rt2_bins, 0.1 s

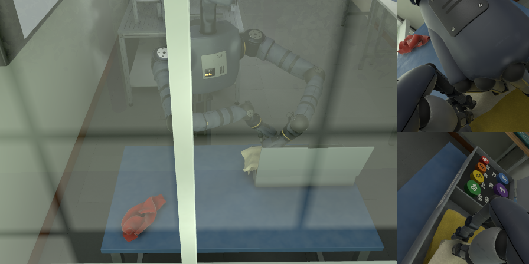R 400 134 113, 0 0 -100, 39 92 0, 0, tips 14 36 125, 22 50 126, 9 51 125, -10 43 56, -22 42 51. L 488 99 113, 0 0 -100, 38 92 0, 0, tips 14 -38 125, 26 -48 125, 8 -50 125, -10 -43 56, -22 -42 51. Base. Camera 1601 -699 1272, -74 30 -60, 39 92 -2

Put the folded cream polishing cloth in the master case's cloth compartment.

0 130 135 123 127 129 128 255 128 128 128 128 128 128 128 128 128 128 128 128 128 128 128 131 135 123 127 129 128 255 128 128 128 128 128 128 128 128 128 128 128 128 128 128 128 128 128 128
